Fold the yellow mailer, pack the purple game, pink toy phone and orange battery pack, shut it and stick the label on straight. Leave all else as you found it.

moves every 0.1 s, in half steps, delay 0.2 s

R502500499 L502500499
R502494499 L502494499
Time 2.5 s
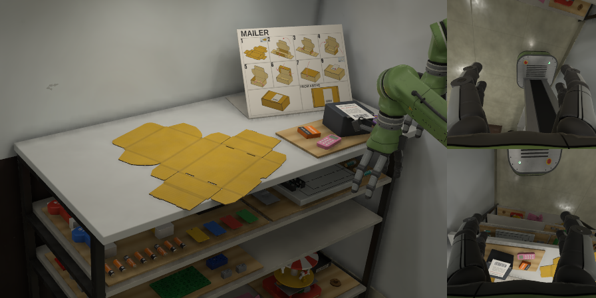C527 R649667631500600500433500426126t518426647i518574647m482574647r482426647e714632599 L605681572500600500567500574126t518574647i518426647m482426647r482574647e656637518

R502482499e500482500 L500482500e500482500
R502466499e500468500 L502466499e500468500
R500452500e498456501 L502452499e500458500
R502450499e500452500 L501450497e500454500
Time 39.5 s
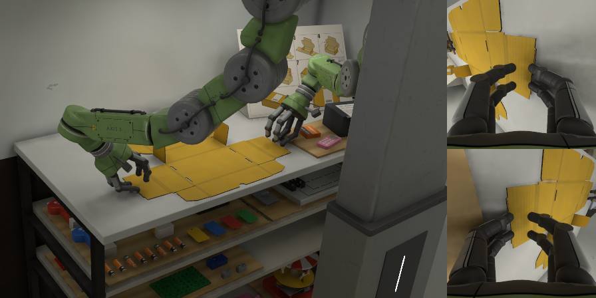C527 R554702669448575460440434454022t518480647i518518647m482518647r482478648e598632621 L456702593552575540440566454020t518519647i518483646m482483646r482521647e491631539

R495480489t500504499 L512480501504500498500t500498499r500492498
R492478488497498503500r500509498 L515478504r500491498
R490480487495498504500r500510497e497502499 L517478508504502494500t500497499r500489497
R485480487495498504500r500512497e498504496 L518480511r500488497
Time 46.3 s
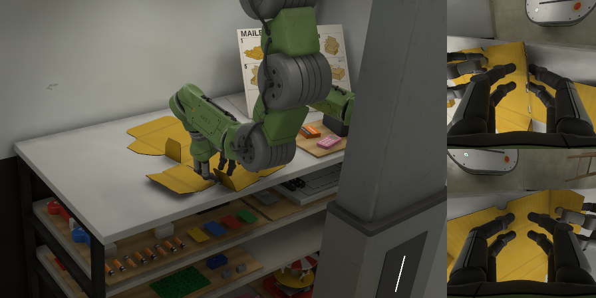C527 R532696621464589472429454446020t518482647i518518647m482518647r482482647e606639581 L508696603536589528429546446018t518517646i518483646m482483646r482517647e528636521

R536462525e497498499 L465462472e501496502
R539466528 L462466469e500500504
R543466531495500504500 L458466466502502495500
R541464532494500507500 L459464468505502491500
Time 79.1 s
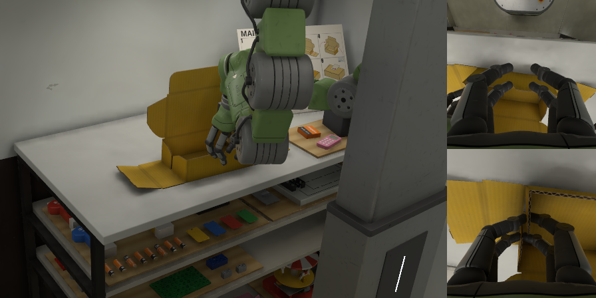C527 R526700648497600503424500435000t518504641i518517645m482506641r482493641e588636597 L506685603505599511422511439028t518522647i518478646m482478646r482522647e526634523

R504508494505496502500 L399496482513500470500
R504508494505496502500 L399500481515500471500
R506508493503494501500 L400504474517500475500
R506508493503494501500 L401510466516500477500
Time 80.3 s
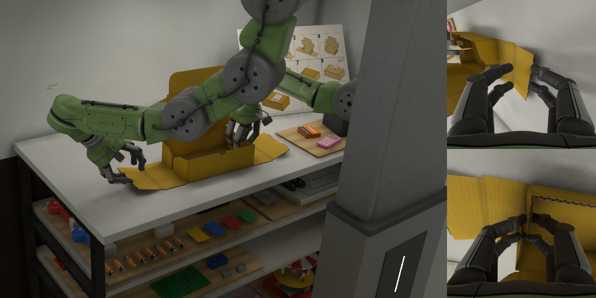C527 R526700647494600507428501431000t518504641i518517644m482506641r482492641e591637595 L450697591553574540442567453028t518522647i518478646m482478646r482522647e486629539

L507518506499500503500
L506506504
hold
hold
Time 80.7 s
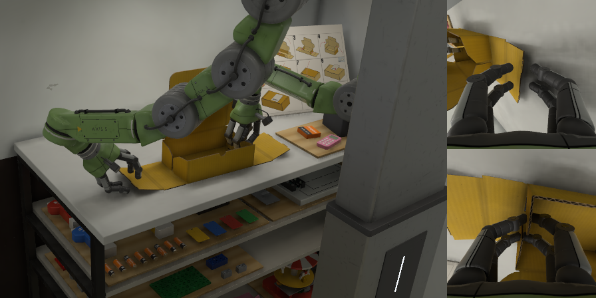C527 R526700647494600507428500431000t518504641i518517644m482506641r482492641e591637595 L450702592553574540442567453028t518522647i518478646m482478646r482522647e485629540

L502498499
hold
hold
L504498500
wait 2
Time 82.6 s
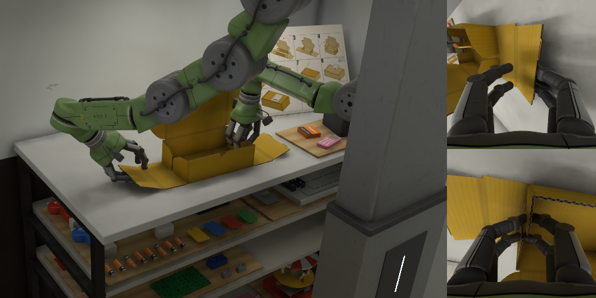C527 R526700647494600507428500431000t518504641i518517644m482506641r482492641e591637595 L454699604558572537440569460028t518523647i518478646m482478646r482522647e481624548

L532432521513500481500
L541434527512500479500r500499500
L550440532514500478500e516500501
L553450535514500478500e519506502
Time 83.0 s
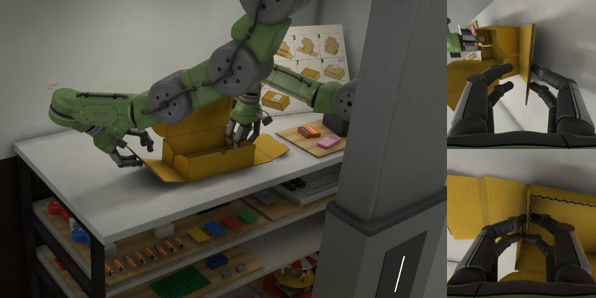C527 R526700647494600507428501431000t518504641i518517644m482506641r482492641e591637595 L459686608566561543449579465029t518523646i518478646m482478646r482523647e483623547

L556462536512500479500
L556476536512500479500r500498499
L555486534513500481500
L549494530509500487500
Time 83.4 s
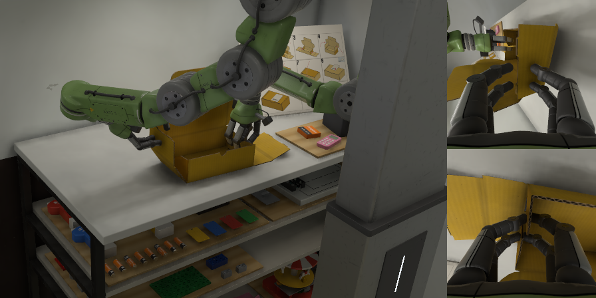C527 R526700647494600507428500431000t518504641i518517644m482506641r482492641e591637595 L471676616574547548462588473028t518522646i518478646m482478646r482523647e488625547

L537498523
L531504519r500499500
L531510519
L518516510
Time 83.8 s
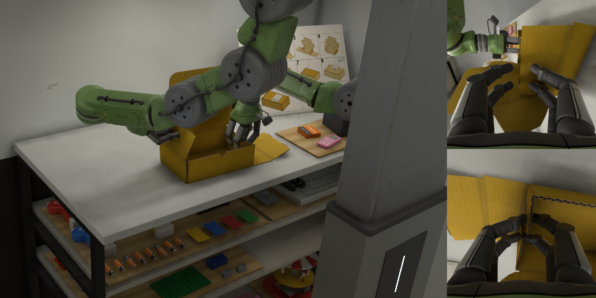C527 R526700647494600507428501431000t518504641i518517644m482506641r482492641e591637594 L480674622577539550468592478028t518522646i518478646m482478646r482521646e492627548

L495520494499500503500t500501501r500501501
L476522482497500503500
L473524479496500506500
L476526482493500510500t500503501r500502500
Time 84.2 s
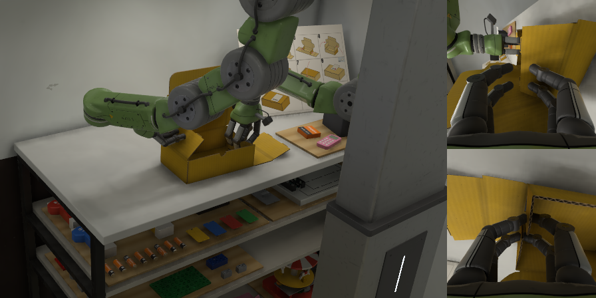C527 R526700647494600507428500431000t518504641i518517644m482506641r482492641e591637595 L481678623577540550468592477026t518520646i518478646m482478646r482520646e491627549

L484530485491500513500
L495530494489500518500t500503501r500504501
L505526502485500525500t500501500r500502500
L511516506482500528500t500499499r500500501
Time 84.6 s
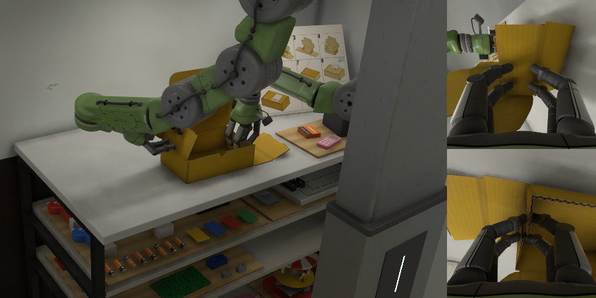C527 R526700647494600507428501431000t518504641i518517644m482506641r482492641e591637594 L476685619573550547459587472029t518523647i518478646m482477646r482522646e490627548

L514510507480500529500m500502500r500499500
L514510507478500530500t500499500
L511514506477500532500m500503500
L511516504479502532500i500501500
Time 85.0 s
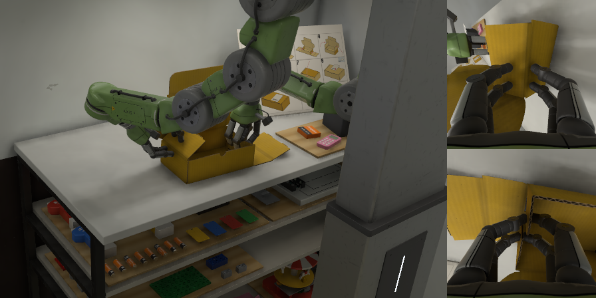C527 R526700647494600507428501431000t518504641i518517644m482506641r482492641e591637595 L477689620560570539442571460029t518522646i518477647m482476647r482522647e498630547

L508522503483502525500m500505500
L508528503483500525500i500502500
L508530503481500526500
L510530502479500527500i500502500m500504499
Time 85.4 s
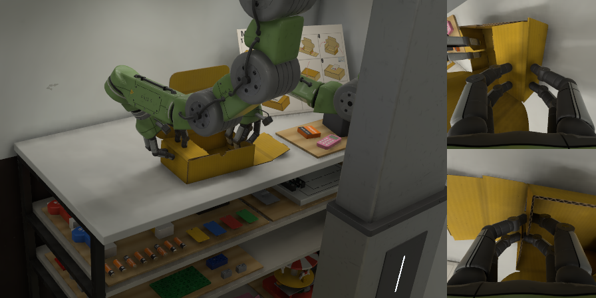C527 R526700647494600507428501431000t518504641i518517644m482506641r482492641e591637595 L478693621544585528429552453029t518522647i518477647m482477647r482522647e503631548

L510532502480500529500i500502500m500504499
L510530502479500532500
L509526500479500532500i500502500
L507520501479500532500
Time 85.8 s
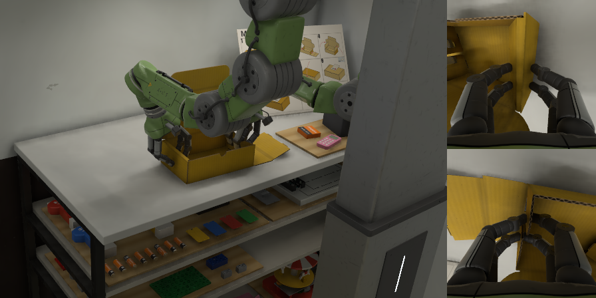C527 R526700647494600507428500431000t518504641i518517644m482506641r482492641e590637595 L479699621527595516421532447028t518522647i518478647m482478647r482522647e508632549

L505516502479500532500
L503508503485500525500
L503502501492500512500
Lm500501500
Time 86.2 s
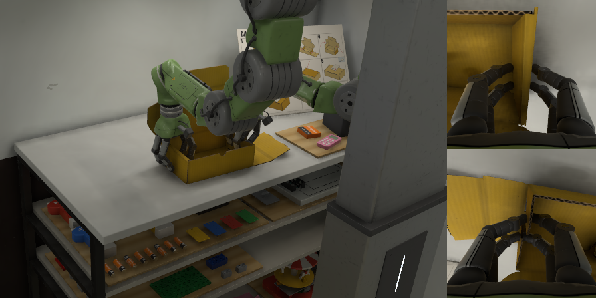C527 R526700647494600507428500431000t518504641i518517644m482506641r482492641e590637595 L480703621505600501417505445027t518522647i518479647m482479646r482522647e512632552

Li500499500
hold
Lm500500501
Lt500497500i500503500r500497500
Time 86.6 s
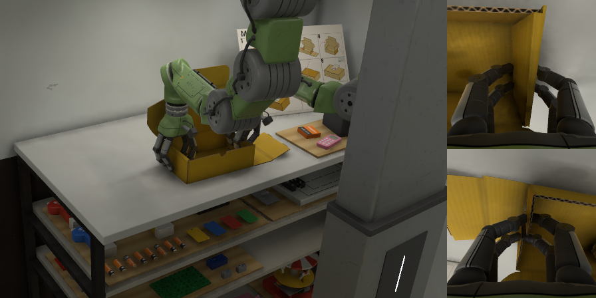C527 R526700647494600507428500431000t518504641i518517644m482506641r482492641e590637595 L480703621501600500417501445028t518522647i518479647m482480646r482522647e512632552

L499500498503500497500t500495500i500505500r500495500
L498500496506500493500t500499500i500506500r500498500
L496498495508500488500t500494498i500508497m500510497r500492497
L494496496510500482500t500489496i500517493m500518493r500484494
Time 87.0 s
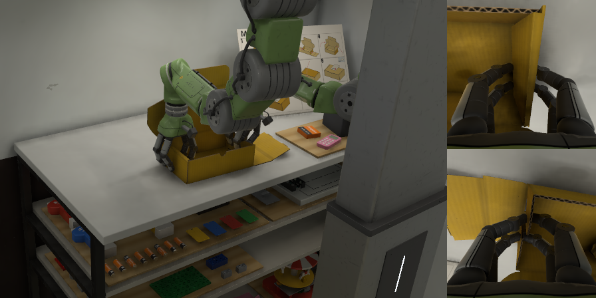C527 R526700647494600507428500431000t518504641i518517644m482506641r482492641e590637595 L479703621504600502417504445024t518520647i518480647m482479647r482520647e511632552

L493496494515500480500t500484493i500522489m500523489r500478490
L493494494516500477500i500516493m500516493
L494494496514500478500t500488495i500511496m500511496r500482493
L494494496513500481500t500489496i500512495m500512496
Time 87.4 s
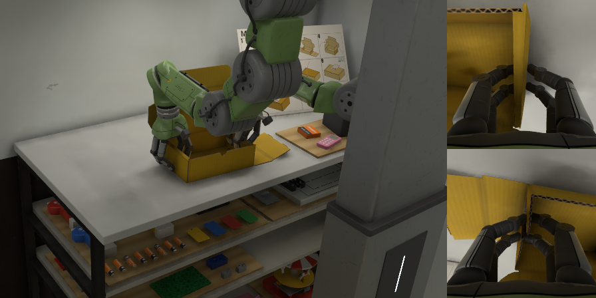C527 R526700647494600507428500431000t518504641i518517644m482506641r482492641e591637595 L478703620516598510418519445005t518513644i518491643m482491643r482513644e509632549

L496496495509500487500i500514494m500514495r500484494
L497498497t500491497i500516493m500516493
L497498499501500497500
L499498498500500500500
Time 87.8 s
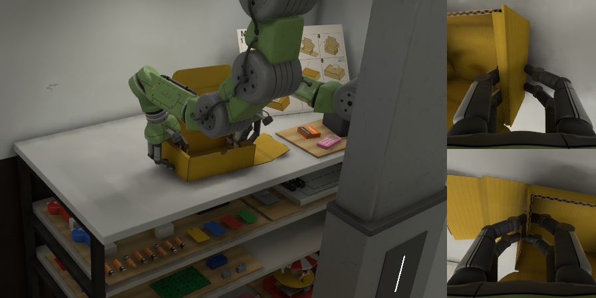C527 R526700647494600507428500431000t518504641i518517644m482506641r482492641e591637595 L478702620528594517422533447005t518510644i518489645m482489645r482510644e507632549

L502500499494500511500
L504502500486500522500
L503502503483500525500
L503502503486502522500
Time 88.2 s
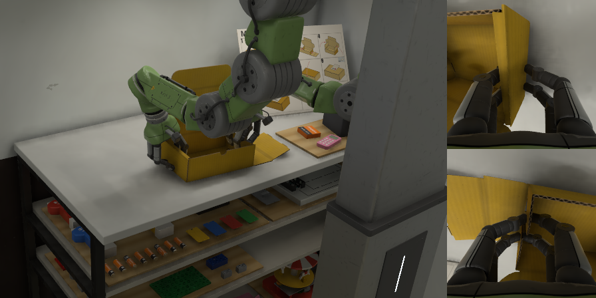C527 R526700647494600507428500431000t518504641i518517644m482506641r482492641e591637595 L477702620523596514420527446005t518511644i518490645m482490645r482511644e508632549

L503502501492502512500
Lt500490495i500514493m500514494
hold
L499498498500500500500
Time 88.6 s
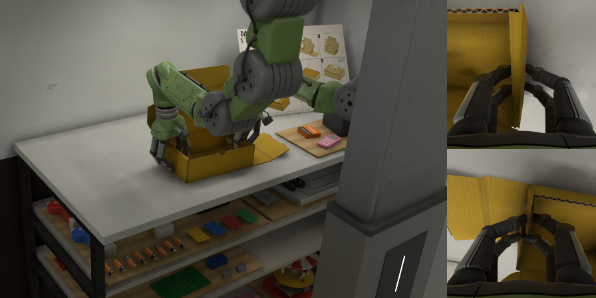C527 R526700647494600507428500431000t518504641i518517644m482506641r482492641e590637595 L478703620510599505417512445004t518511645i518491644m482491644r482511645e510632550

Lt500492497i500510496m500510496r500487495
Lt500497499i500504499m500504499r500496499
Lt500501500i500499500m500499500r500501500
Lt500501500
Lt500502499i500499499m500499499r500502499
